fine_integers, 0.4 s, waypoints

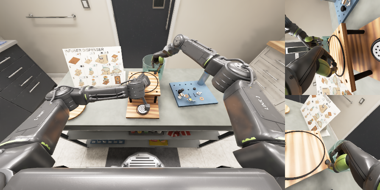R 668 -94 193, -10 12 -99, 72 70 2, 14, tips 15 26 124, 15 67 126, 6 43 74, -10 40 66, -21 39 59. L 518 24 172, 56 45 -70, -63 78 0, 8, tips 15 -30 124, 15 -61 125, 7 -45 63, -10 -42 57, -22 -42 51. Base. Head 0 52. Camera 101 -1 602, 62 0 -79, 0 -100 0
66789,-9401,19340,-11633,-27689,-1141,1409,1515,2623,12443,1510,6744,12566,649,4321,7366,-1014,4019,6610,-2145,3938,5919,51797,2400,17190,-7880,22289,3283,827,1527,-2960,12405,1541,-6103,12538,674,-4471,6324,-1030,-4155,5659,-2186,-4176,5099,0,0,0,5,8995

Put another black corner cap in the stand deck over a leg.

66792,-9335,19339,-11633,-27692,-1130,1416,1498,2631,12445,1500,6724,12561,636,4365,7368,-1027,4028,6582,-2091,3948,5935,51004,4564,17244,-9564,26088,1706,0,1612,-3901,12171,1719,-5152,12259,670,-4485,6320,-1040,-4262,5609,-2150,-4182,5067,-1,0,2,3,8980
